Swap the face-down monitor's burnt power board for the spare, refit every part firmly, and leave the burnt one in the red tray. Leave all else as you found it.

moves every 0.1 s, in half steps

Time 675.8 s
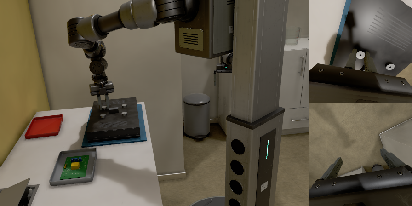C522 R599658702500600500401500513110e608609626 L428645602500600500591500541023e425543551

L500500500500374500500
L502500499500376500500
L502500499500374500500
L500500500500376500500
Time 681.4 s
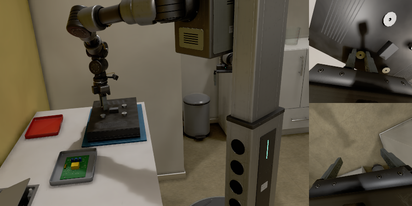C522 R599658702500600500401500513110e608609626 L428645602500600500553500415024e426534557

L500500500500394500500
L500500500500380500500
L500500500500376500500
L500500500500374500500
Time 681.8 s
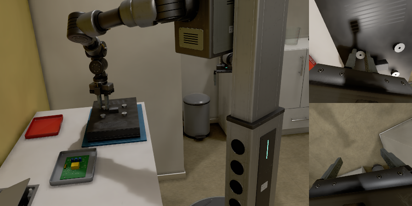C522 R598658702500600500401500513110e608609626 L428645602500600499597500478024e425539553

L500500500500374500500
L500500500500374500500
L500500500501374502500
L500500500501374502500
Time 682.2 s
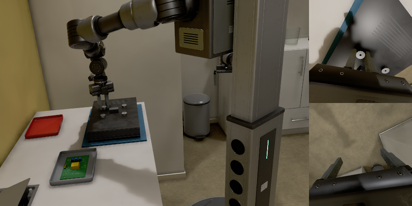C522 R599658702500600500401500513110e608609626 L428645602500600500582500558024e425544550

L500500500500376500500
L502500499500374500500
L502500499500374500500
L500500500500374500500e503518494
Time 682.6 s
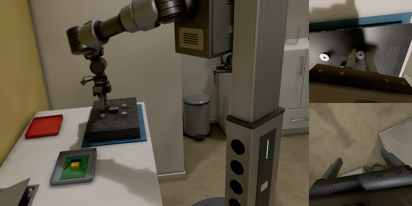C522 R598658702500600500401500513110e608609626 L428645602500600500512500599024e426550548

L500500500500376500500
L500500500500376500500
L500500500500374500500e502510496
L500500500500374500500e500498500
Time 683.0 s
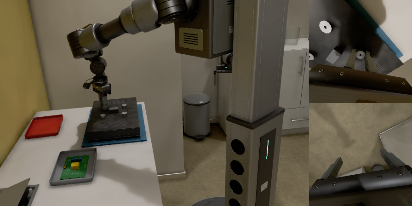C522 R599658702500600500401500513110e608609626 L428645602500600500434500575024e426553546

L500500500500376500500e498496501
L500500500500376500500e500500500
L500500500500374500500e500502500
L500500500500374500500e500498500
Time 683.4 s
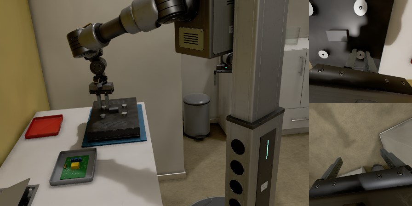C522 R599658702500600500401500513110e608609626 L428645602500600500400500502024e426552546

L500500500500374500500
L500500500500374500500e499498498
L500500500500382500500
L500500500500420500500
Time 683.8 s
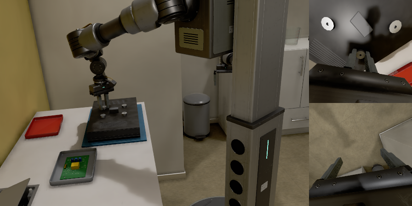C522 R599658702500600500401500513110e608609626 L428645602500600500429500430024e426553546

hold
hold
hold
L500500500500522500510
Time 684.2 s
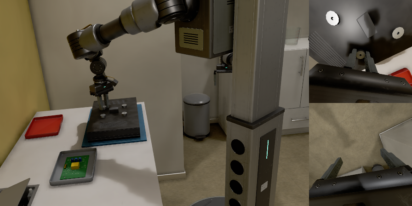C522 R599658702500600500401500513110e608609626 L428645602500600500434500425024e427554546

L500500500500548500508
L500500500500582500500e495478508
L500500500500608500500
L502498499500622500500
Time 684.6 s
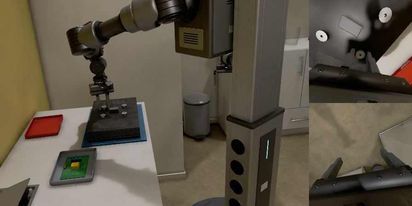C522 R599658702500600500401500513110e608609626 L428645602500600500404500473032e426550547

L502498499500624500500
L500498500500626500500
L500500500500626500500e496472514
L500500500500624500500
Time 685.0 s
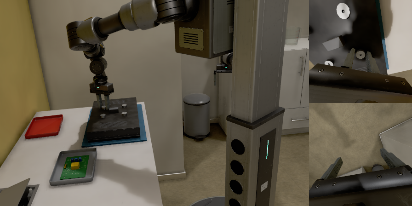C522 R598658702500600500401500513110e608609626 L428645602500600500416500554032e425546549

L500500500500624500500
L500500500500626500500
L500498500500626500500e499470514
L500500500500626500500
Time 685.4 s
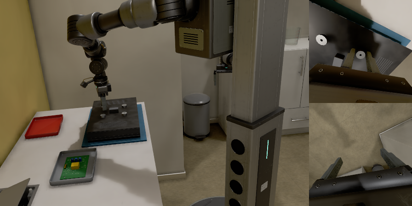C522 R598658702500600500401500513110e608609626 L428645602500600500483500599032e425541552

L500498500500626500500
L500500500500624500500
L500500500500624500500e505470520
L500500500502626499500
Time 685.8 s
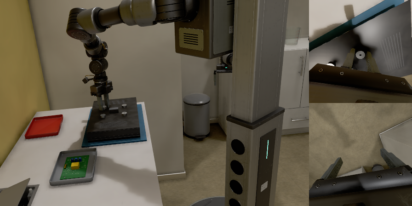C522 R599658702500600500401500513110e608610626 L428645602500600500562500578032e425536555

L500498500502624499500e500484504
L502500499500624500500e500498500
L500500500500624500500e499508494
L499500498500626500500
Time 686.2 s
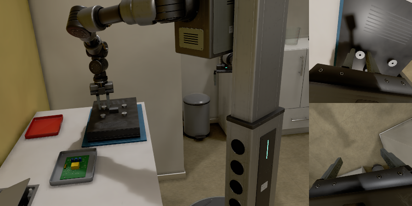C522 R599658702500600500401500513110e608609626 L428645602500600500600500507032e426534556

L499500498500626500500e499500498
L500498500500626500500e500500500
L501500502500626500500e500506496
L500500500500624500500
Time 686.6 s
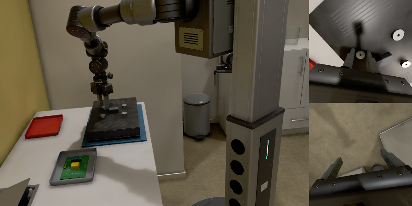C522 R599658702500600500401500513110e608609626 L428645602500600500572500430032e426534556

L501502497500618500500
L500498500500578500500
L500498500500536500500
hold
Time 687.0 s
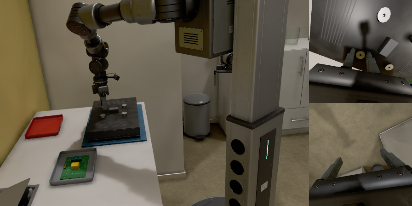C522 R599658702500600500401500513110e608609626 L428645602500600500533500406032e426531558

hold
L500500500500476500488
L500500500500452500500
L500500500500420500500
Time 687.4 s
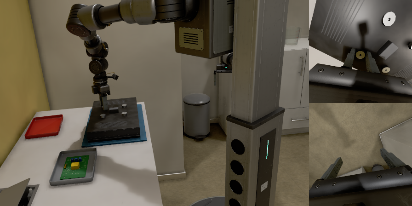C522 R599658702500600500401500513110e608609626 L428645602500600500552500414024e426532557

L500500500500398500500
L500500500500386500500
L500500500500384500500
L500500500500382500500
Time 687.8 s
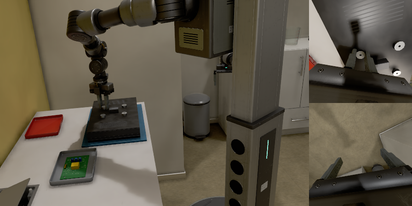C522 R598658702500600500401500513110e608609626 L428645602500600500596500473023e425537554

L500500500500382500500
L500500500500384500500
L500500500500382500500
L502500499500382500500
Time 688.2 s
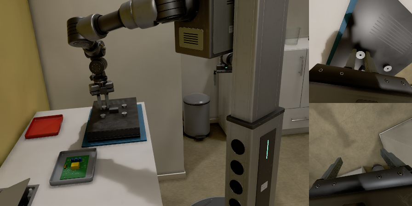C522 R599658702500600500401500513110e608609626 L428645602500600500587500549023e425543551

L502500499501382502500
L502500499500382500500
L502500499500382500500
L502500499500382500500
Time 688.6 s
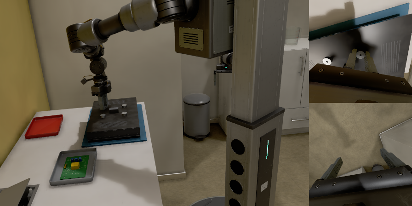C522 R598658702500600500401500513110e608609626 L428645602500600500527500596023e425548548

L502500499500384500500
L502500499500384500500
L502500499500384500500
L500500500500382500500e502506499
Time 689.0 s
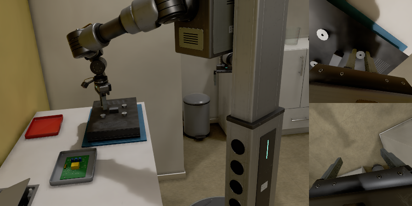C522 R598658702500600500401500513110e608609626 L428644602500600500451500587023e426553546

L500500500500382500500
L500500500500382500500e498494501
L502502499500384500500
L500500500500384500500e498494501
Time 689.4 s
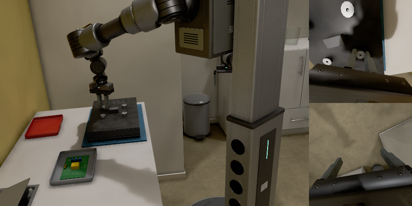C522 R599658702500600500401500513110e608609626 L428644602500600500404500528023e426553546

L500500500500382500500
L500500500500382500500e498494501
L502500499500390500500
L500498500500426500500e498492501
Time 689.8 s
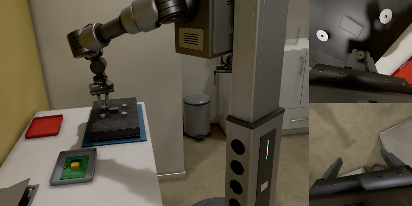C522 R599658702500600500401500513110e608609626 L428644602500600500411500455023e426553547

L500496500
hold
L500496500500500500500
L500498500
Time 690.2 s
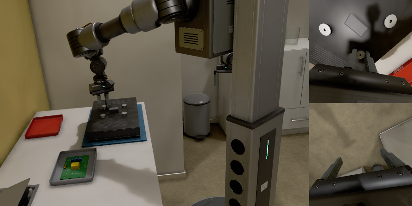C522 R599658702500600500401500513110e608609626 L428644602500600500414500448023e426552547

hold
hold
L496478493500522500500e487474494
L488458484500548500500e476448486
L467454457500576500500e465438460
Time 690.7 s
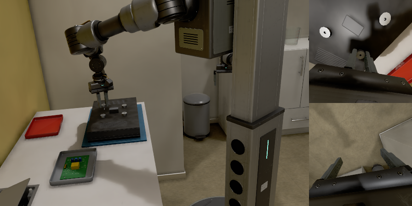C522 R598658702500600500401500513110e608610626 L427640601500600500408500461023e424548546

L448468428500594500500e463450438
L437486409499604498500e467464420
L431496403499608498500
L430500402499610498500
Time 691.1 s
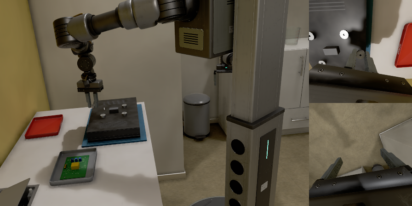C522 R598658702500600500401500513110e608609626 L416636586500600500403500525023e418540532

L430502404500610500500
L434512407500610500500
L438530414500608500500
L453560435500608500500
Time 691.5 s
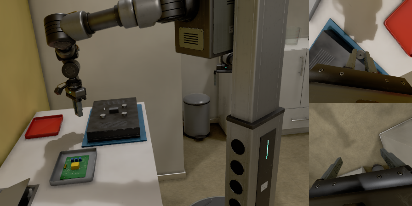C522 R599658702500600500401500513110e608609626 L403639568500600500444500583023e415536518

L471582459500610500500
L488584484501610502500
L497572495501602502500e509526532
L500552500501570502500
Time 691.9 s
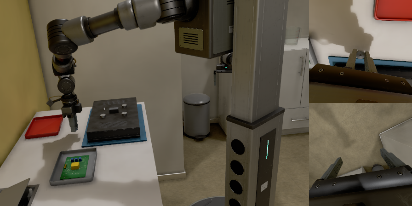C522 R598658702500600500401500513110e608609626 L399654562500600500513500599023e417542521

L500536500500534500500
L502520499
hold
hold
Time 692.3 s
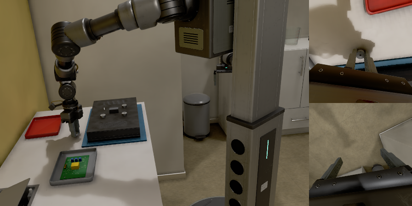C522 R598658702500600500401500513110e608609626 L399659562501600500528500596023e418544524

hold
L500500500
L500504500
L500508500
L500510500
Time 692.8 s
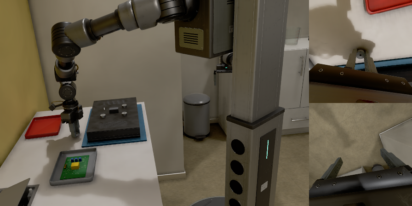C522 R598658702500600500401500513110e608609626 L399660562500600500527500596023e418545524

L500510500
L500500500
hold
hold
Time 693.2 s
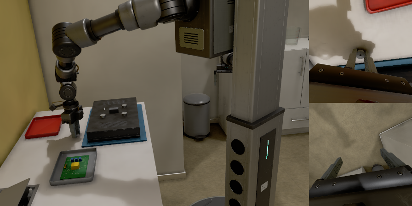C522 R599658702500600500401500513110e608609626 L400660562500600500527500596023e418545524

hold
hold
hold
L500500500500500500515
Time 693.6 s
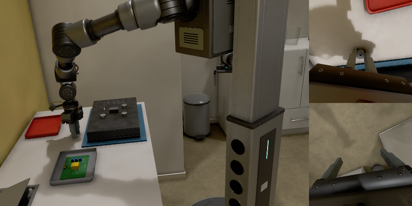C522 R599658702500600500401500513110e608609626 L399660562500600500527500596023e418545524

hold
hold
hold
L500496500500502500500
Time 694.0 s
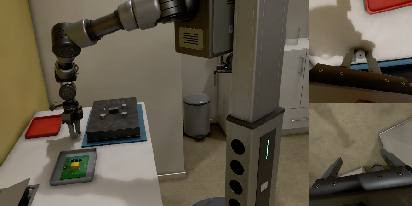C522 R599658702500600500401500513110e608609626 L399660562500600500527500596038e418545524

L500476500500512500500
L500450500500528500500
L504420502501558502500
L509404507500586500500
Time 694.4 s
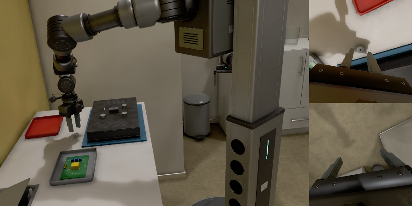C522 R598658702500600500401500513110e608609626 L400649563499600500551500586038e416539522

L529408522500602500500e488432491
L552424541500606500500e494448506
L576454558500606500500e500480528
L586478568499606498500e506494550
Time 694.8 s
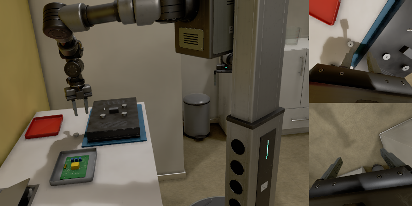C522 R599658702500600500401500513110e608609626 L410636571499600501595501532038e414528522

L593496571497606499500
L591500572500606500500
L592500573500606500500
L591500572500606500500
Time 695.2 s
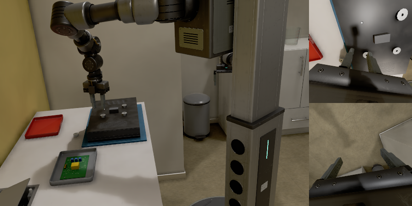C522 R598658702500600500401500513110e608609626 L428636585499600500593501462038e417528536

L593500571500606500500e529508585
L592500569500606500500
L588500567500606500500
L578500561500606500500
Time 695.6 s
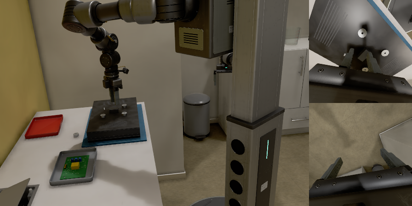C522 R598658702500600500401500513110e608609626 L445636598499600501545501411038e423528553

L562500550500606500500
L545498536500600500500
L526498520500566500500
hold
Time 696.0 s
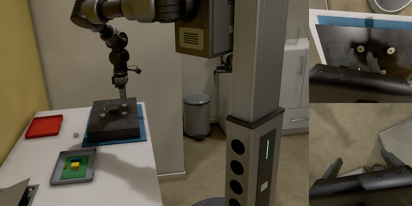C522 R599658702500600500401500513110e608609626 L453636605499600501492500400038e429526564

hold
L500500500499500498500
hold
L500500500500500500500
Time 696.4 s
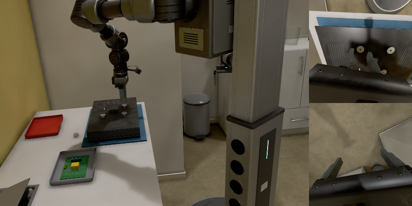C522 R598658702500600500401500513110e608609626 L453636605500600500491500400038e430526564

L500508500
L499522498500504500500
L500534500500506500500
L500536500500508500500
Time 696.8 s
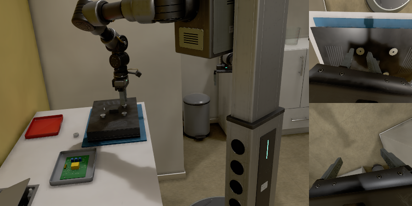C522 R599658702500600500401500513110e608609626 L453641605500600500488500401038e430529565

L500532500500506500500
L500526500500506500500
L500518500500504500500
hold
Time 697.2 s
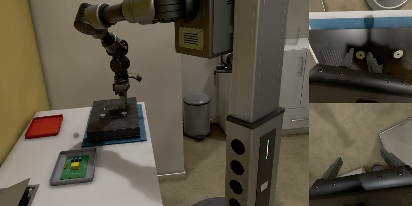C522 R599658702500600500401500513110e608609626 L453645605500600500485500401038e431533566

L499502498500502500500
hold
hold
L500500500500500500482
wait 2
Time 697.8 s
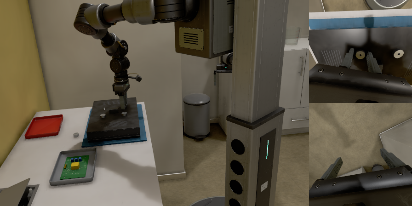C522 R599658702500600500401500513110e608609626 L452645605500600500484500401038e431533566

hold
hold
hold
L502498499500496500500
L502498499500478500500
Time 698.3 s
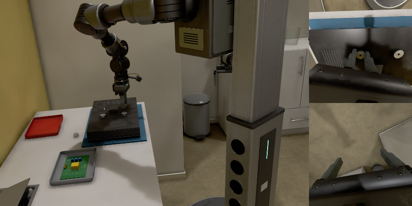C522 R598658702500600500401500513110e608609626 L452645605500600500486500401023e431533566

L502498499500452500500
L502498499500418500500
L502498499500394500500
L500498500500380500500
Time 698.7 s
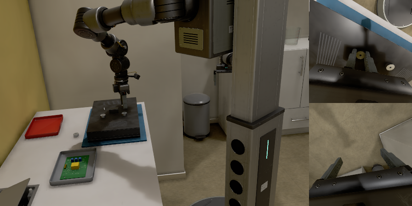C522 R598658702500600500401500513110e608609626 L452645605500600500540500408023e430536563

L500498500502378499500
L500498500502376499500e494524482
L500498500500376500500
L500498500500376500500
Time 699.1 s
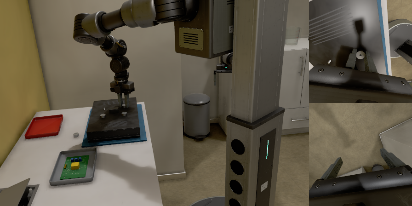C522 R598658702500600500401500513110e608609626 L452645605500600500595500468023e429541560

L500498500500376500500
L500498500500376500500
L502500499500376500500
L502500499500378500500
